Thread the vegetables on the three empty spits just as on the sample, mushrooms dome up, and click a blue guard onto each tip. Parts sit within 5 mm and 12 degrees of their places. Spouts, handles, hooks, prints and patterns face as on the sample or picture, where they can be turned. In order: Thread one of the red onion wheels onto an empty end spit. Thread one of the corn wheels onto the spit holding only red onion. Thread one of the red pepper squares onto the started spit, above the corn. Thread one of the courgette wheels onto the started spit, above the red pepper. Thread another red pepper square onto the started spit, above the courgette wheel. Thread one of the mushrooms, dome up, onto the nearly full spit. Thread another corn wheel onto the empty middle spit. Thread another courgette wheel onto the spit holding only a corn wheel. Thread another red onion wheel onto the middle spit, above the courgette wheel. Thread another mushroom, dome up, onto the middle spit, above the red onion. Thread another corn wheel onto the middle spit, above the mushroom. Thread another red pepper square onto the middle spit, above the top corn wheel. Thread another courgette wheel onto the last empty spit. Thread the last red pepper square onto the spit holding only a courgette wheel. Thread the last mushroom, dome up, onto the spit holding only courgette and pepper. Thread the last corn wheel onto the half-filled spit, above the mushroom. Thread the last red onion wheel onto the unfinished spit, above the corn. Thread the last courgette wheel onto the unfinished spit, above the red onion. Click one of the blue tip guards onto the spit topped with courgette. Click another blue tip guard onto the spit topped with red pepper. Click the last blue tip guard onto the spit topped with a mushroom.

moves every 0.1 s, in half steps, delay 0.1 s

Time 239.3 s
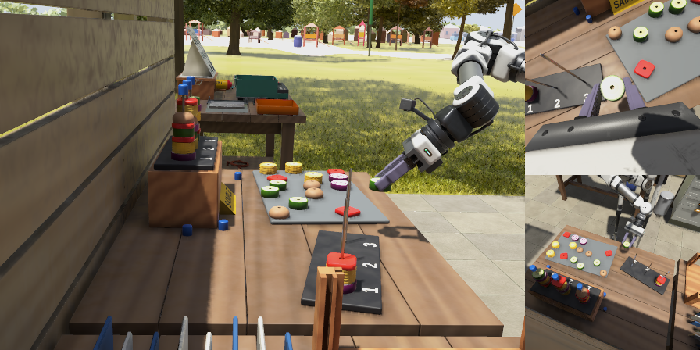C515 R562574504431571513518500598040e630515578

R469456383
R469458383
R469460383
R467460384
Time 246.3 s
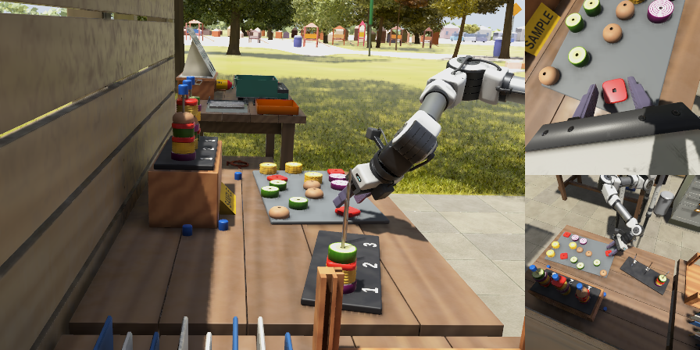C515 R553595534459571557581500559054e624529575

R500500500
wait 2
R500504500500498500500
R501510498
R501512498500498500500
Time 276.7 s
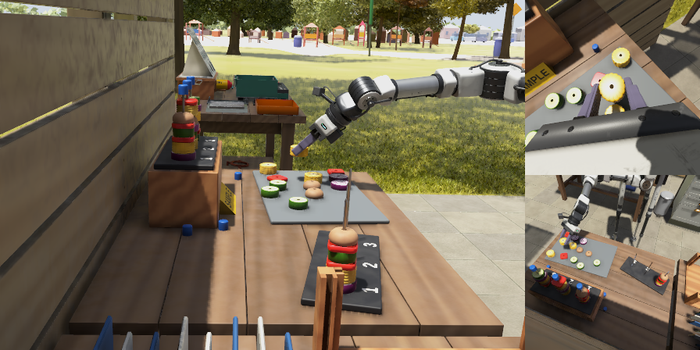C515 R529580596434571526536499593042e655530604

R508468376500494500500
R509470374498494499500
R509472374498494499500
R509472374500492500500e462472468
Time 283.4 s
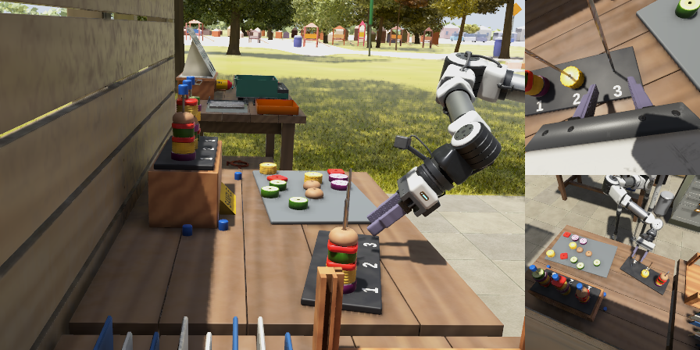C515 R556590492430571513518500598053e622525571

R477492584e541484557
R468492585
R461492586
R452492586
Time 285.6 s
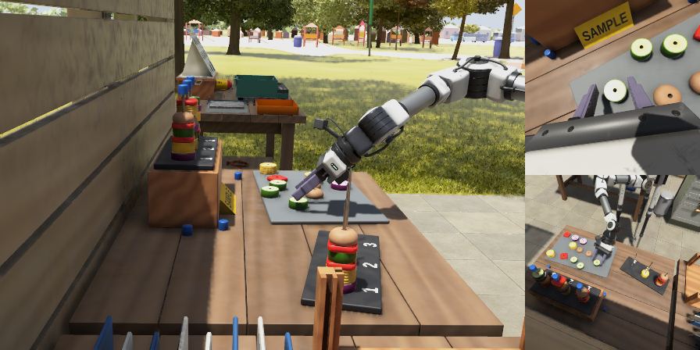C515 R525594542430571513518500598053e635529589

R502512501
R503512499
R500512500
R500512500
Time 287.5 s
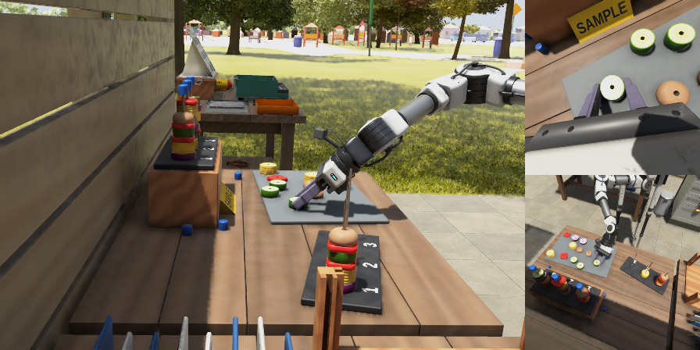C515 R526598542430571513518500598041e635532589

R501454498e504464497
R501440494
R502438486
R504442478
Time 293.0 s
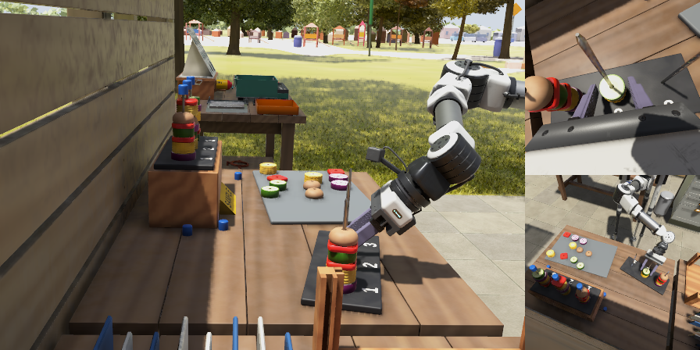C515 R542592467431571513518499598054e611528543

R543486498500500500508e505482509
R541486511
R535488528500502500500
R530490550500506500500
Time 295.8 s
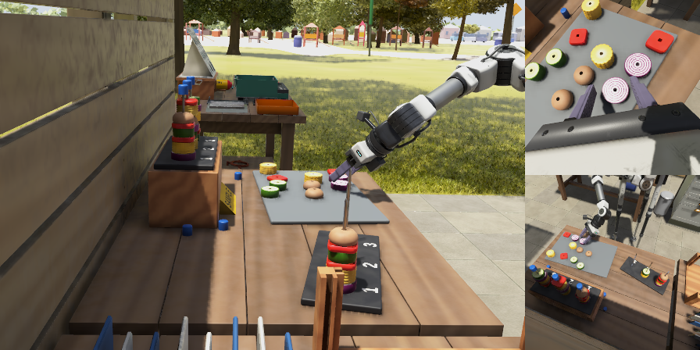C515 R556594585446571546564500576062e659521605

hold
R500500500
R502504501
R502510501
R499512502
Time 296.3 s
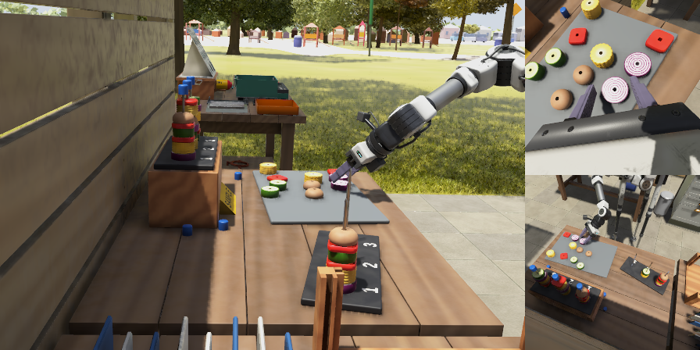C515 R556595585446571546565500576062e659522605

R500512500
R500512500
R500512500
R500510500
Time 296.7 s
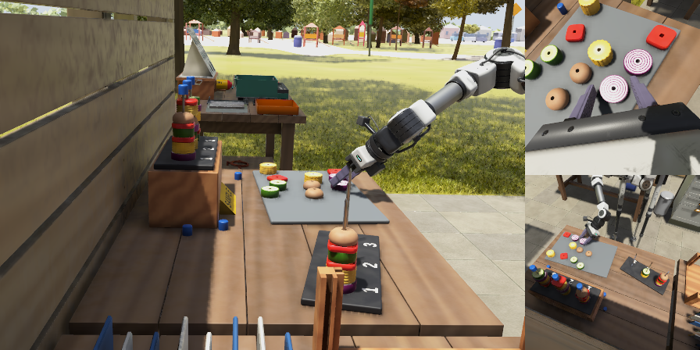C515 R556597585446571546564500576062e659524605

R500510500
hold
R500504500
R500500500500500500482
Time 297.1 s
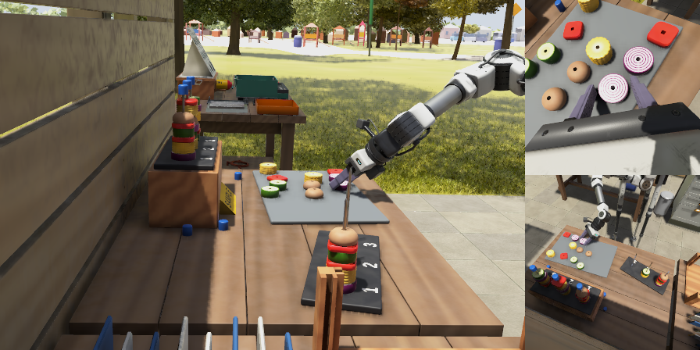C515 R556599585446571546564500576062e658525605

hold
hold
hold
hold
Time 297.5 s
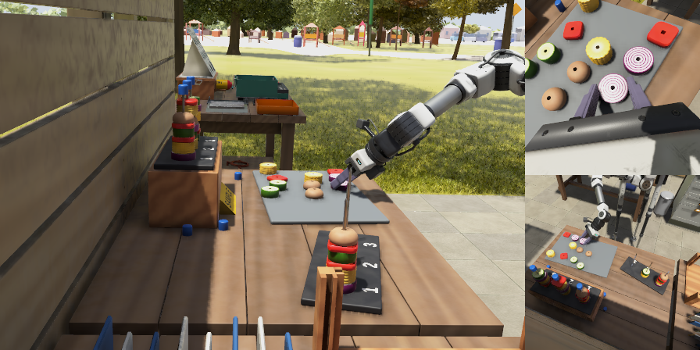C515 R556599585446571546565500576048e658524605

hold
hold
R500500500500500500496
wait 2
R500488500
R500474500
R501456498
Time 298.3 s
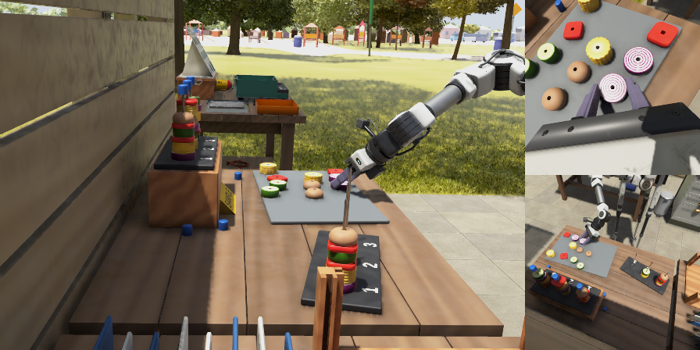C515 R556597585446571546564500576046e659523605

R501444494
R498440486500498500500e504460491
R495444478500496500500
R496448467500494500500
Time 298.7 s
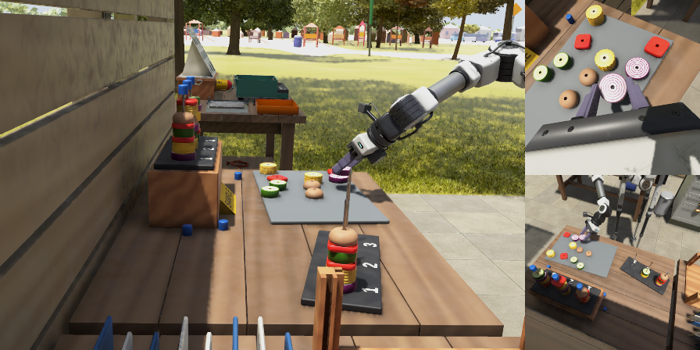C515 R556585583446571545564500577046e660516603

R494452457500494500500e494492495
R493456450500494500500e487508496
R491460445500492500500e482504491
R491462436500490500500
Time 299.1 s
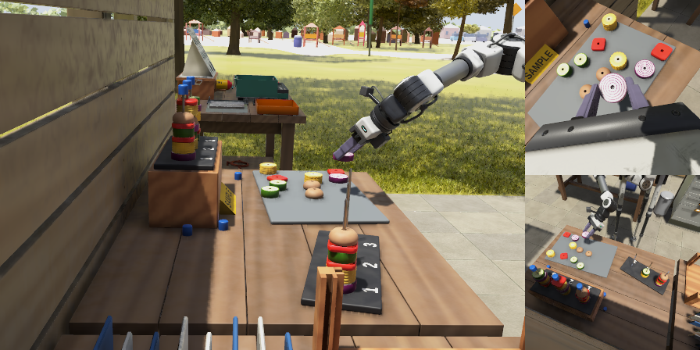C515 R554575574444571542560500580046e658515602

R490464429500490500500
R489466417500488500500
R487468407500488500500e456512477
R485470402500486500500e450520474
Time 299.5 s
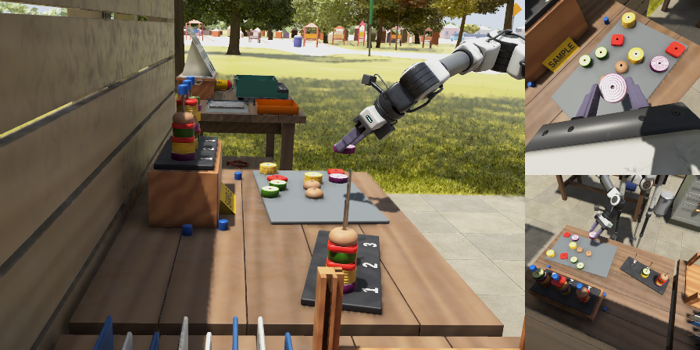C515 R552568557440571538553500585046e650513597

R484476399500484500500
R484476390500482500500
R484478381500482500500
R483480374499480502500
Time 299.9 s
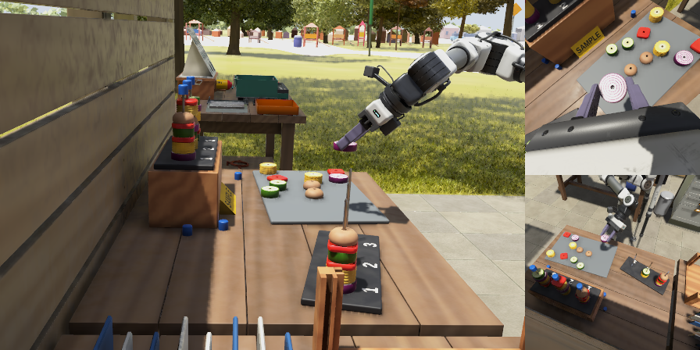C515 R549562535437571530543499590046e639513588

R482480370499480502500
R481480369500480500500
R481482367500482500500
R482484367500484500500
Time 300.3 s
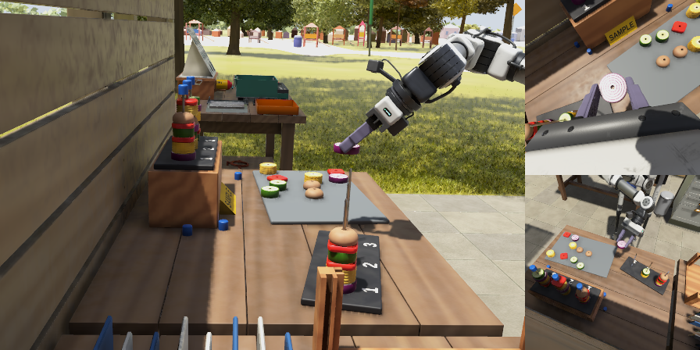C515 R545558507433571521530500596046e626512572

R481484367499484502500
R483486372499486502500
R485492382500490500500
R488502405500494500500
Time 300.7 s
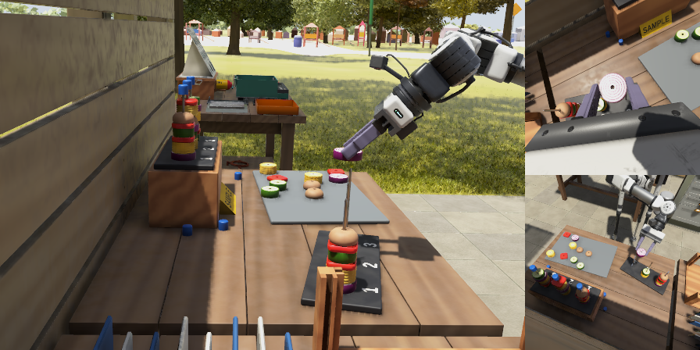C515 R542555479431571514520500598046e617513552

R492512434
R494516466
R497516488
R501514498
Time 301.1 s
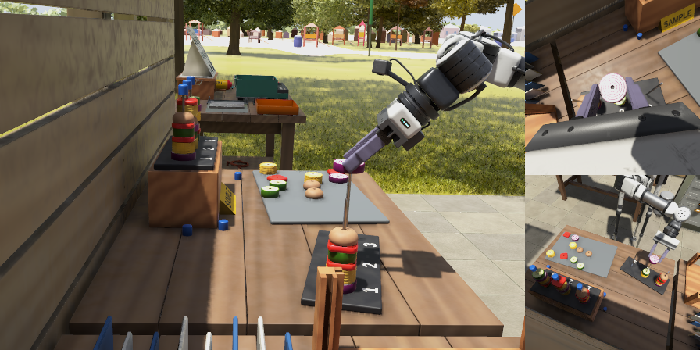C515 R540558467431571513518500598046e614515544

R502510501
hold
R500502500
hold
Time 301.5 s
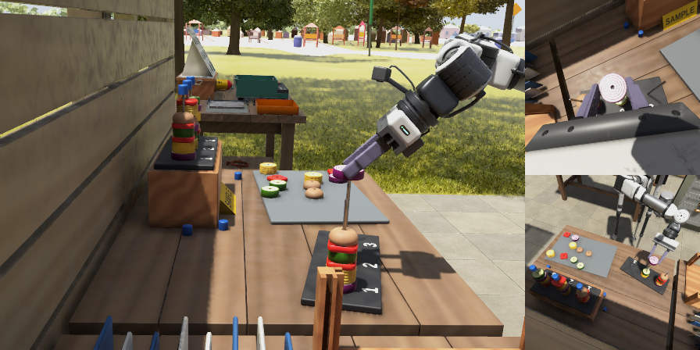C515 R540560467431571513518500598046e614515544

hold
R502502501
R502506501
R502510501
R500514500
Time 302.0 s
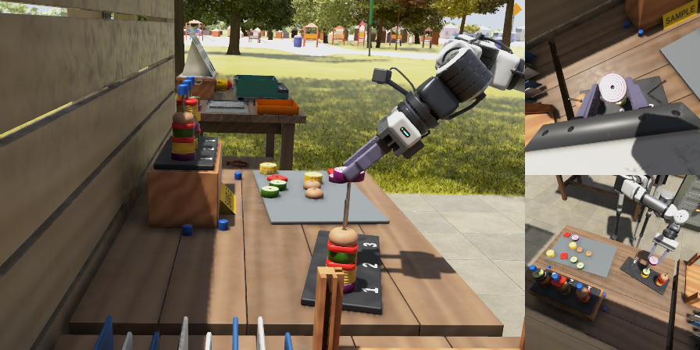C515 R540561467431571513518500598046e614516544

R500520500
R500528500
R500546500
R500568500
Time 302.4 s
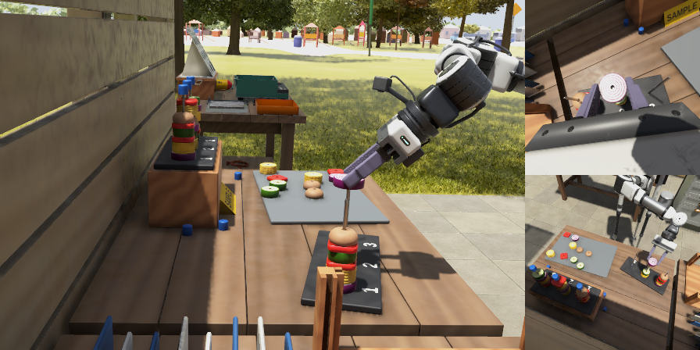C515 R541565467430570513518500598046e613518544

R500582500
R500586500
R500584500
R500580500e494530495
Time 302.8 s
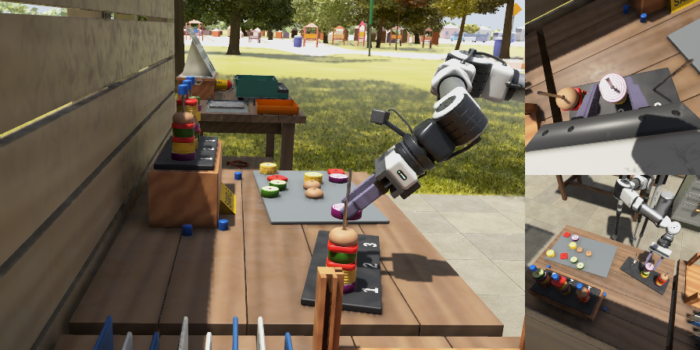C515 R541580467430570513518500598046e612526544

R499562502e495524496
R499542502
R500524500
R500514500
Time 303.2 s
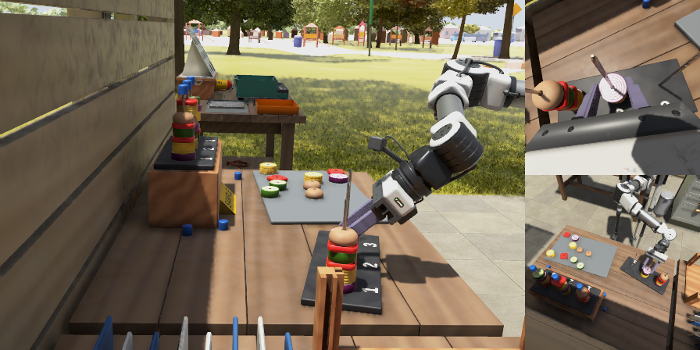C515 R541588467430570513518500598046e611529543

hold
hold
R500508500499500497515
R500502500
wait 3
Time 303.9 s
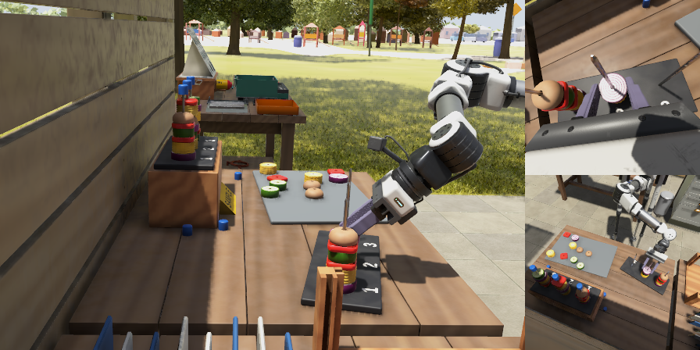C515 R541588467430570513518500598050e611529544

hold
R499498502
hold
hold
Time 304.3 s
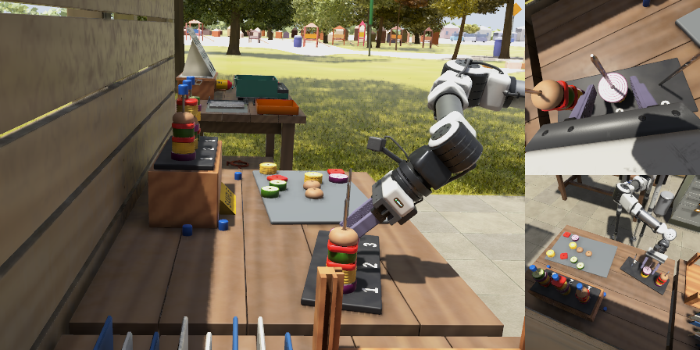C515 R541588467431571512518500598061e611529544

hold
R510498498
R522494495
R537488496
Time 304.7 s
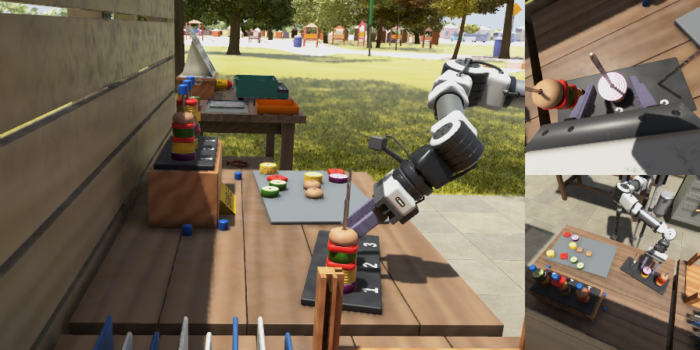C515 R543587466431571512518500598061e611528544

R547484498500500500492
R547486509
R539488521
R530492543
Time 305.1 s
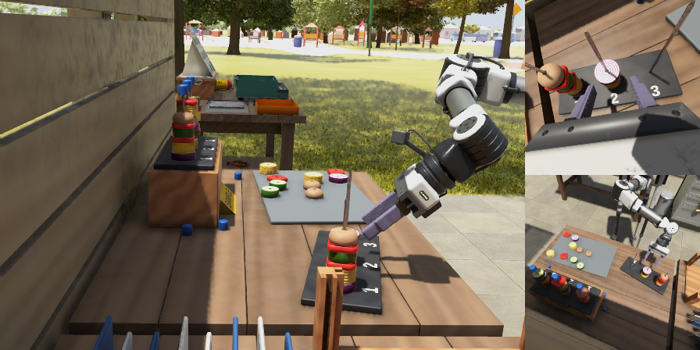C515 R552584468430571512518500598053e613525548

R523494560
R514498578
R506500589
R498502606e545488588
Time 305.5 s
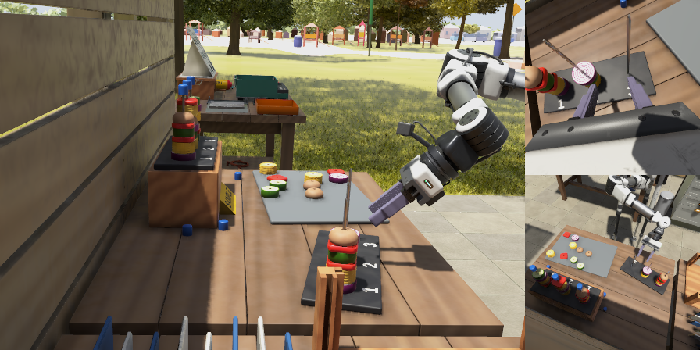C515 R555583484430571512518500598053e618523563

R493504621e555486593
R488504627
R485504628
R480504626
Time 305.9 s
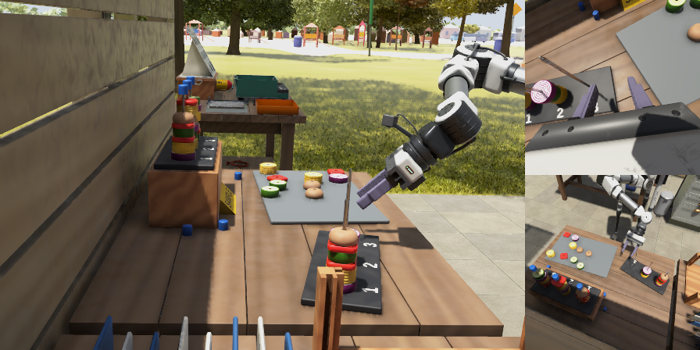C515 R553584510430571512518500598053e632522583

R476504624
R471504621e564498557
R465504619e556496545
R460504616e547500536
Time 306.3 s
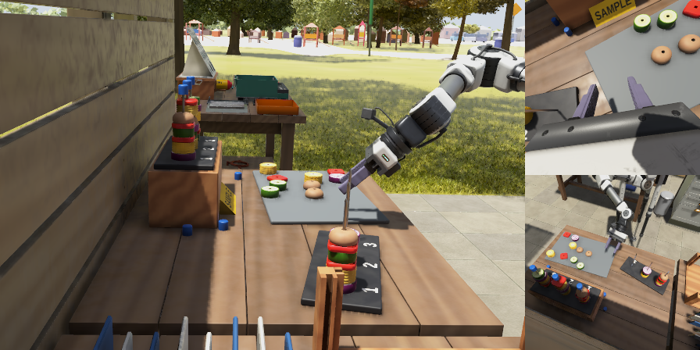C515 R547585536431571512518500598053e645522596

R458504611
R461510596
R466518581
R474526559
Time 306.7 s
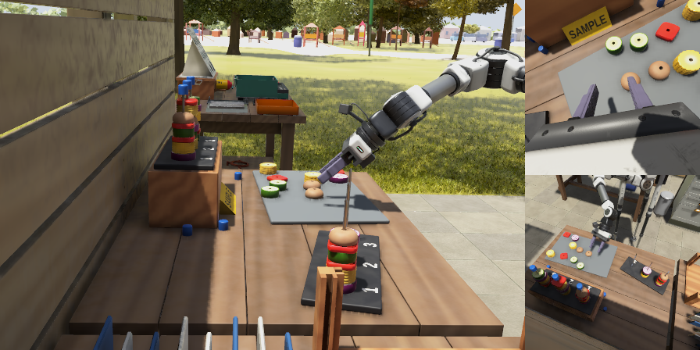C515 R538587557431571512518500598053e651524601

R484530539
R492524521
R497516507
R500508500
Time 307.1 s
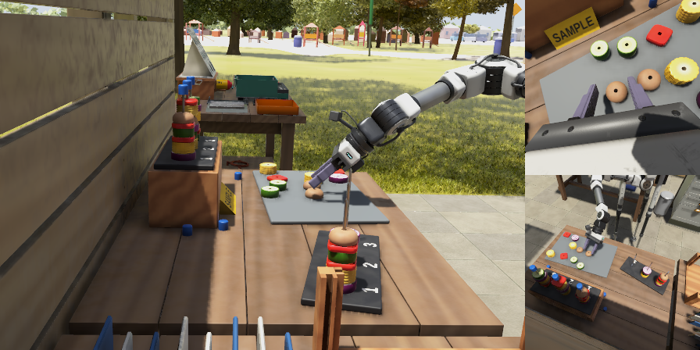C515 R536592563431571512518500598053e652528602

hold
R500500500
hold
R500500500
R502504501
R502508501e500498500
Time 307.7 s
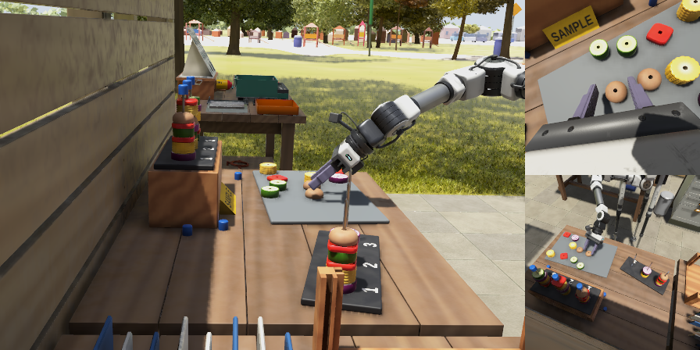C515 R536593563430571513518500598053e652528602

R501512503
R501512503
R502512501
R501510498
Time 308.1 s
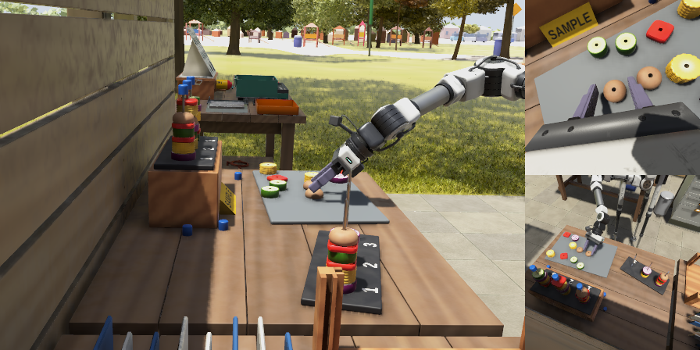C515 R536595563430571513518500598053e652529602

R501512498
R500512500
R499512502
R500510500
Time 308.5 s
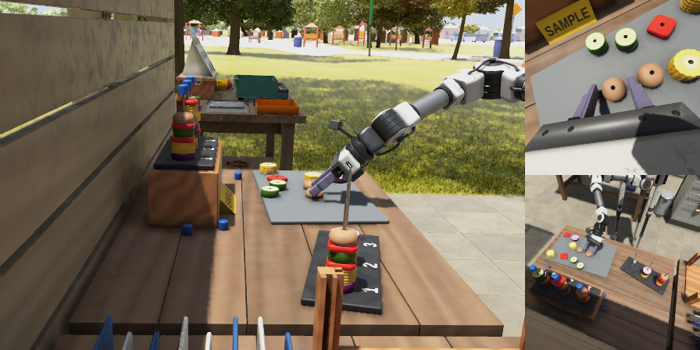C515 R536598563431571513518500598053e651531602

R500506500
hold
R500500500500500500486
hold
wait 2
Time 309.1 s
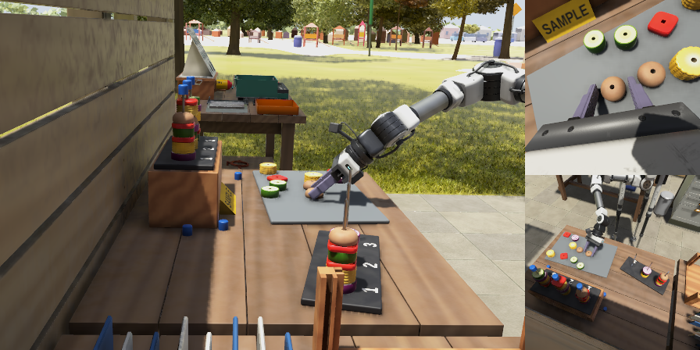C515 R536599563431571513518500598053e651532602

hold
hold
hold
hold
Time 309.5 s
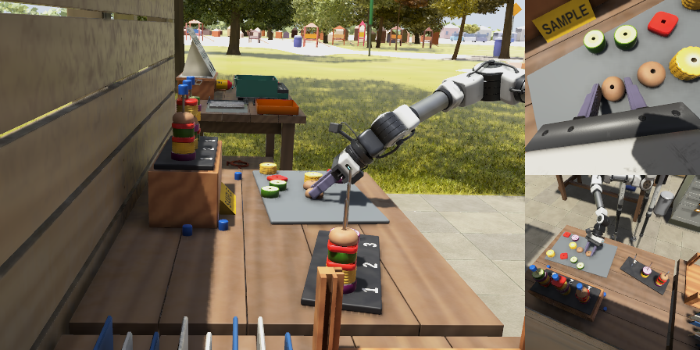C515 R536599563431571513518500598041e651532602

R500490500
R500476500
R501458498
R500446496
R500442487e500458491
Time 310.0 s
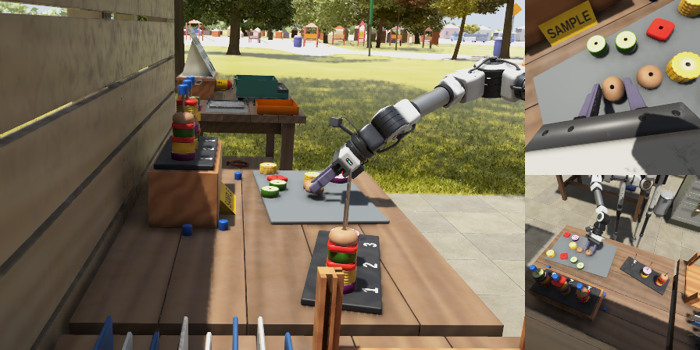C515 R536592563430571512518500598041e652527602

R501444480
R501448470
R501450461
R501454452
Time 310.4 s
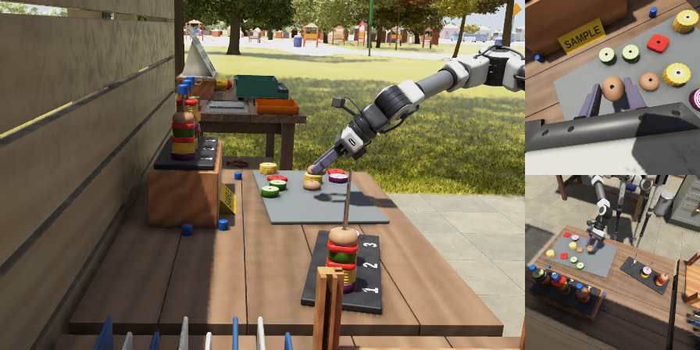C515 R537581558430571513518500598041e651519599

R502456445
R502460441
R501464434
R501466423
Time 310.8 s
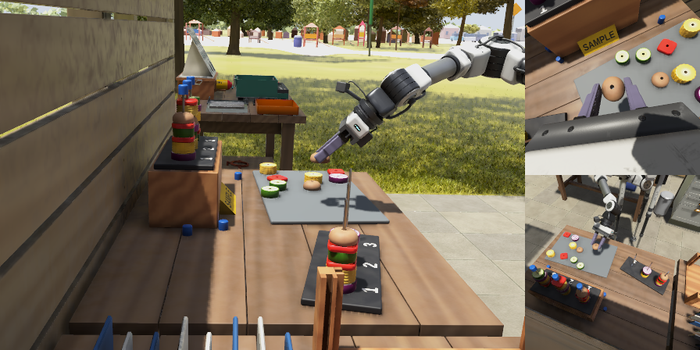C515 R537572546431571513518500598041e646515595

R502466412e460500468
R503468406e453506460
R502470403
R503472397
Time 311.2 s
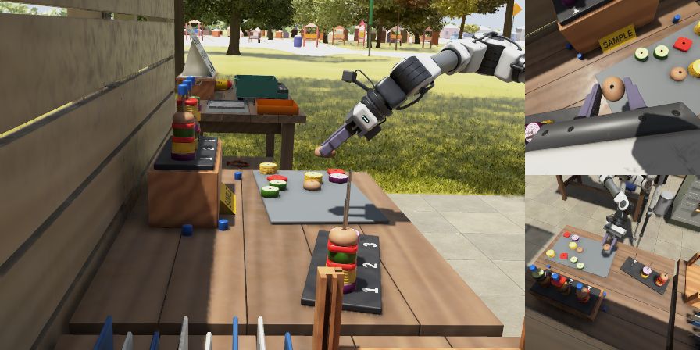C515 R538564527431571513518500598041e637514586

R503474391
R504476385
R503478377e440512421
R505480374e438520411
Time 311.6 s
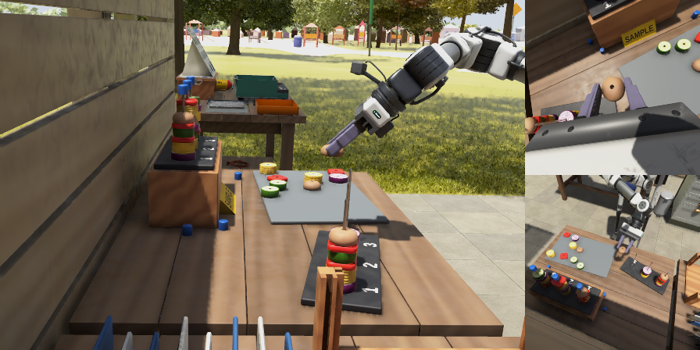C515 R539559503431571513518500598041e626513571

R505482374
R504484380
R503492393
R502504417
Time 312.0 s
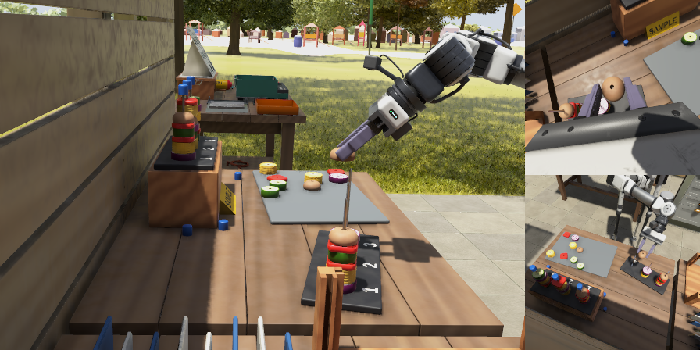C515 R540555477431571513518500598041e616513550

R503512444
R500514471
R500514491
R500514500
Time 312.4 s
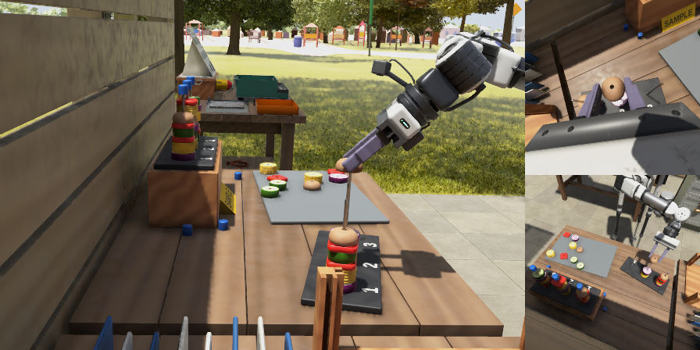C515 R540558467431571513518500598041e614515544

R500510500
hold
hold
hold
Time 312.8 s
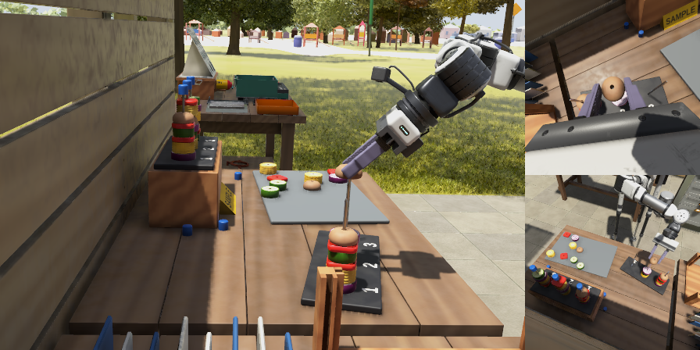C515 R540559466431571513518500598041e614516544

R502502501
R504506502
R502512501
R500516500
R500522500
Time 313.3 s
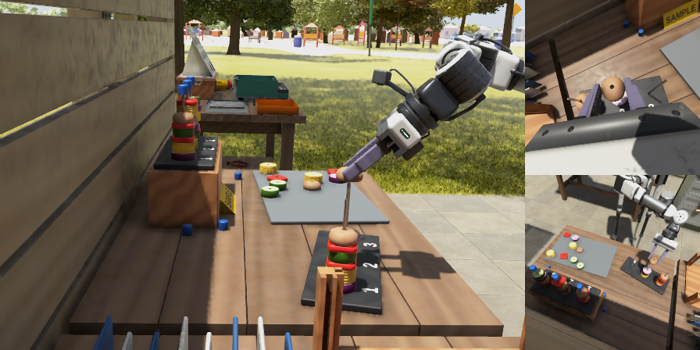C515 R540562467431571513518500598041e614517544

R500526500
R500528500
R500528500
R500518500
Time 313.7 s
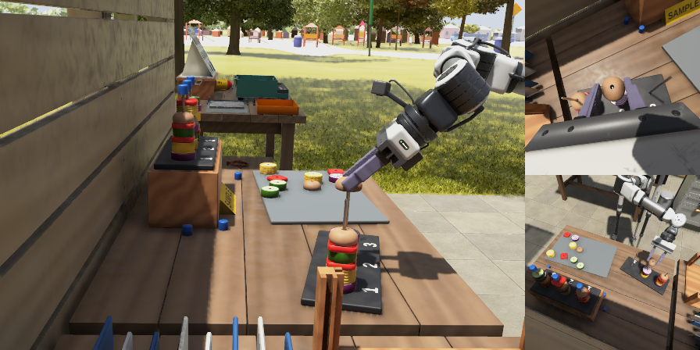C515 R540566467430571512518500598041e613519544

hold
hold
R500502500501500498512
hold
hold
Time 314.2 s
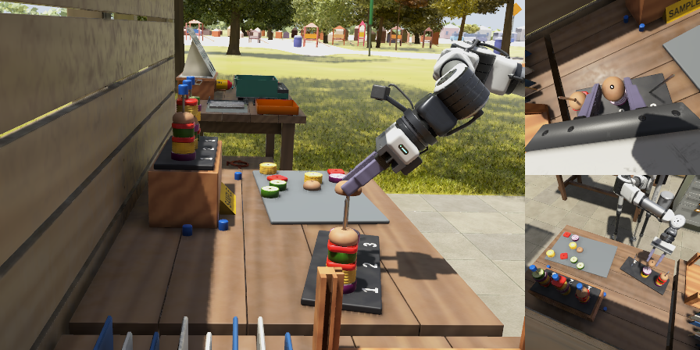C515 R540567467431571513518500598041e613519544

R500498500
R500488500
R500476500
R500472500
